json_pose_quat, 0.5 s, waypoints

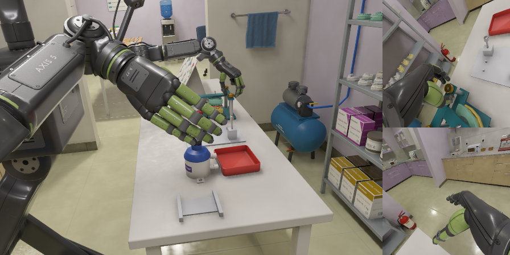R 418 -344 328, 73 18 -66, 24 -97 0, 96, tips 15 -12 123, 21 106 124, 4 106 125, -13 107 122, -28 104 102. L 649 366 120, 3 -1 -100, -77 63 -3, 36, tips 15 -21 124, 24 -72 125, 6 -72 125, -10 -40 66, -22 -39 60. Base. Camera 355 -784 497, 9 91 -41, 99 -13 -6
{"right": {"position": [0.418, -0.344, 0.328], "rotation": [0.051, -0.903, -0.112, -0.412], "gripper": 0.096, "thumb": [0.015, -0.012, 0.123], "index": [0.021, 0.106, 0.124], "middle": [0.004, 0.106, 0.125], "ring": [-0.013, 0.107, 0.122], "little": [-0.028, 0.104, 0.102]}, "left": {"position": [0.649, 0.366, 0.120], "rotation": [0.013, -0.429, 0.903, -0.012], "gripper": 0.036, "thumb": [0.015, -0.021, 0.124], "index": [0.024, -0.072, 0.125], "middle": [0.006, -0.072, 0.125], "ring": [-0.010, -0.040, 0.066], "little": [-0.022, -0.039, 0.060]}, "base": [0.000, 0.000, 0.000]}

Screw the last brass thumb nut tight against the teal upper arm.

{"right": {"position": [0.418, -0.344, 0.329], "rotation": [0.052, -0.903, -0.112, -0.412]}, "left": {"position": [0.648, 0.367, 0.120], "rotation": [0.008, -0.719, 0.695, -0.012], "little": [-0.021, -0.039, 0.059]}}
